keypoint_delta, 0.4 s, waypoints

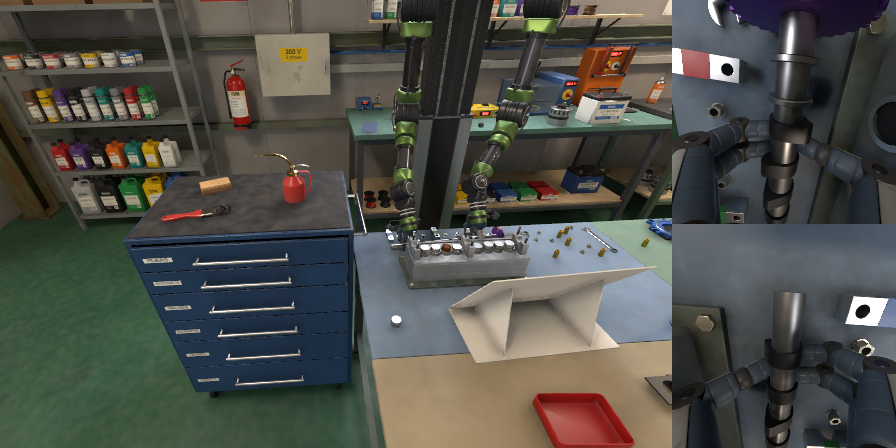R 271 799 1014, 6 100 1, -23 1 97, 19, tips 0 -18 127, 12 21 129, -12 15 127. L 536 785 1030, 5 100 0, 6 -1 -100, 18, tips 0 18 128, 12 -18 130, -12 -18 130. Base. Camera 802, -1 56 83, 100 2 0

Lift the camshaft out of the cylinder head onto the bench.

R500499501497499513503499485t500519488i500480487m500489495 L500496500499500515501500485t500481488i500518489m500519488 B500500500
